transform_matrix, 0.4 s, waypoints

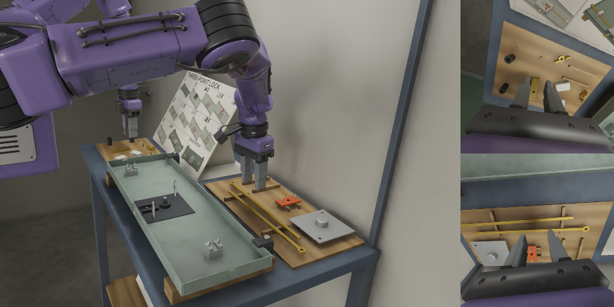R 570 -86 90, 7 -2 -100, -12 99 -3, 42. L 405 456 70, 0 0 -100, 18 -98 0, 29. Base. Camera 92 -778 483, 47 80 -36, 87 -49 5
right matrix: -0.990 -0.122 0.068 0.570 -0.124 0.992 -0.024 -0.086 -0.065 -0.032 -0.997 0.090; gripper: 0.042
left matrix: 0.984 0.176 -0.003 0.405 0.176 -0.984 -0.004 0.456 -0.004 0.004 -1.000 0.070; gripper: 0.029
base: 0.000 0.000 0.000

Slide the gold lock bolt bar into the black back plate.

right matrix: -0.979 0.003 0.206 0.666 0.001 1.000 -0.006 -0.113 -0.206 -0.005 -0.979 0.085
left matrix: 0.984 0.176 -0.004 0.404 0.176 -0.984 -0.004 0.456 -0.005 0.004 -1.000 0.065
